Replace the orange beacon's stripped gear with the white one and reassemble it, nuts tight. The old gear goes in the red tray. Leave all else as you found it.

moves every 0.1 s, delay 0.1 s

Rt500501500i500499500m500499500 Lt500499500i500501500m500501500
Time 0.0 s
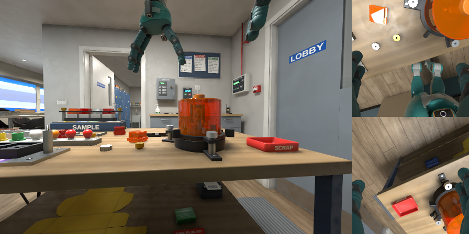C502 R544469284499600500405499530126t500425646i512574647m488574647e611425251 L487464332500600500596500471126t500575645i512426647m488426647e420425306

R500500500500499500500t500509500i500491500m500491500 L500499500500499500500t500491500i500509500m500509500
R500499500500497500500t500512500i500488500m500488500 L500498500500497500500t500488500i500512500m500512500
R500498500500497500500t500511500i500489500m500489500 L500499500500497500500t500489500i500511500m500511500
Rt500508499i500490499m500490499 Lt500492500i500511500m500511500
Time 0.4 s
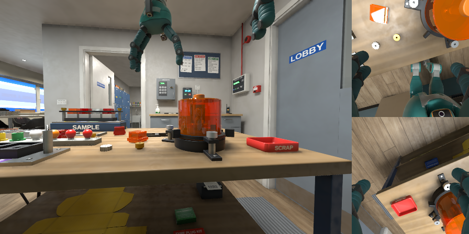C502 R544469284499600500404499527111t500435646i512563647m488563647e611425251 L487463332500600500596500473112t500565646i512436647m488436647e420425306

Rt500506500i500489500m500489500 L500500500t500493500i500511500m500511500
Rt500506500i500489500m500489500 Lt500494500i500511500m500511500
Rt500506500i500488500m500488500 Lt500494500i500511500m500511500
Rt500507500i500489500m500489500 Lt500494500i500511500m500511500
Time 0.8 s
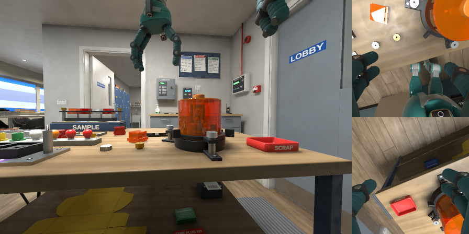C502 R544469284499600500404499527093t500442646i512552647m488552647e611425251 L487463332500600500597500474093t500557646i512447647m488447647e420425306

Rt500508500i500489500m500489500 Lt500493500i500511500m500511500
Rt500508500i500488500m500488500 Lt500492500i500511500m500511500
R500498500t500509500i500488500m500488500e501504505 L500497500t500491500i500512500m500512500e501503503
R499490499t500509500i500488500m500488500e501511515 L500489499t500491500i500512500m500512500e501509511
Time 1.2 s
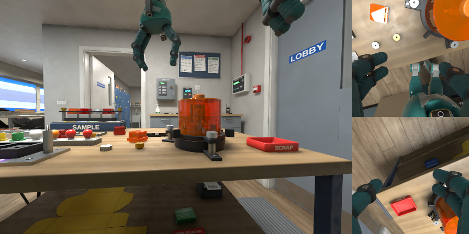C502 R544469284499600500404499527068t500452646i512537647m488537647e611425251 L487463332500600500597500474070t500548646i512462647m488462647e420425306

R499481499501499499500t500509500i500488500m500488500e500510520 L500481499501500500500t500491500i500512500m500512500e503508514
R499476500t500511500i500494500m500494500e497505519 L500475499t500490500i500511500m500511500e505503513
R500475500t500512500i500494500m500494500e495501515 L500474499t500489500i500506500m500506500e507499510
R500479500t500512500i500496500m500496500e495500511 L500479500t500488500i500504500m500504500e507497507
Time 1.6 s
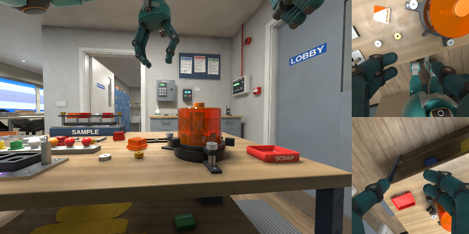C502 R543468282499600501403499526045t500464646i512526647m488526647e610437257 L486462331500600501597500474045t500537646i512475647m488475647e421435310

R500488501t500505499i500497499m500497499e496504510 L500490502t500491499e504497504
R500498502499500500500t500517495i500486496m500486496e497511510 L501500503499500500500t500489497i500509497m500509497
R500502502t500504499i500497499m500497499e498510507 Lt500495500i500501500m500501500
Rt500515496i500489497m500489497 Lt500491498i500506498m500506498
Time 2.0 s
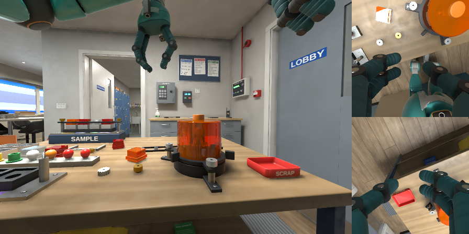C502 R543472282499600500403499526022t500478644i512517645m488517645e608445260 L486466331500600500597500474026t500524645i512481646m488481646e423441311

Rt500497502i500506502m500506502 Lt500500501i500496501m500496501
R500499499
Li500496501m500496501 B501499502
B510496510
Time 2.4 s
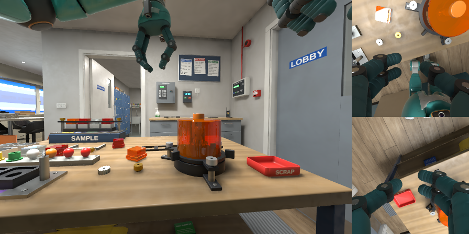C502 R543471282499600500403499526024t500479645i512520646m488520646e607446262 L486465330500600500597500474026t500522645i512479646m488479646e423441311

B524491525
B538486540
B547483549
B548483550
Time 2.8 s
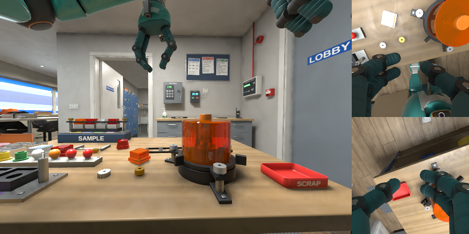C501 R543471282499600500403499526027t500477645i512522647m488522647e607446257 L486465330500600501597500474028t500523645i512478646m488478646e423441310

B542485543
B529490530
B513496514
hold
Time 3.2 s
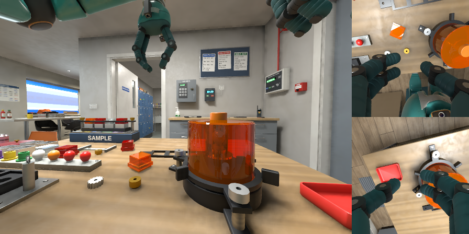C502 R543471282499600499403499526027t500477645i512522647m488522647e607446261 L486465331500600500597500474028t500523645i512478646m488478646e422441310

hold
hold
hold
hold
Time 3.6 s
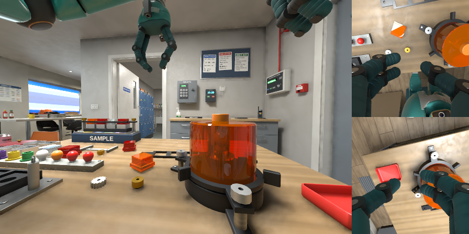C502 R543471282499600500403499526027t500477645i512522647m488522647e607446262 L486465330500600500597500474028t500523645i512478646m488478646e423441311

hold
hold
hold
hold
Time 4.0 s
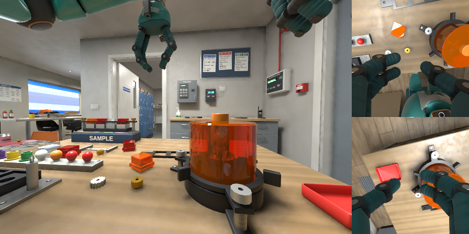C502 R543471282499600500403499526027t500477645i512522647m488522647e607446261 L486465330500600500597500474028t500523645i512478646m488478646e423441311

R496508501500499500500e500498499 L503509501500495500500e498499499
R491517503500498500500e500496498 L507520501500489500500e497497498
R486528504500496500500e499493498 L511532502500483500500e498497498
R483536505500495500500e496492500 L514542503500478500500e501502501
